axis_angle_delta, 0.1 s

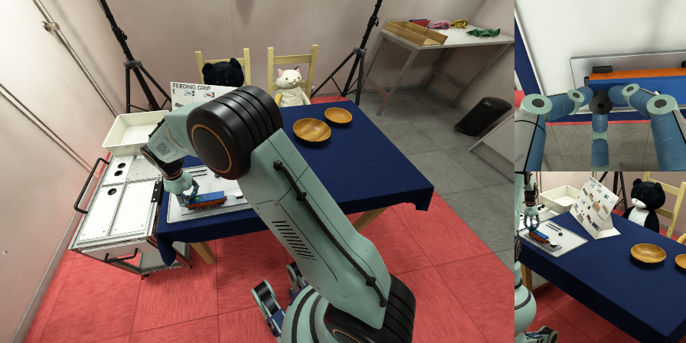R 494 233 71, 0 0 -100, -78 -63 0, 20, tips 0 -17 146, 16 9 146, -16 9 146. Camera 47 173 678, 55 -31 -78, -48 -87 0

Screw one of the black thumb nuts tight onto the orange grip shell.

position: 0.0 0.0 0.0; rotation: 0.02 0.01 1.00 0.7; gripper: 0.5; thumb: 0.0 0.5 -0.2; index: -0.7 -0.3 -0.3; middle: 0.7 -0.3 -0.3
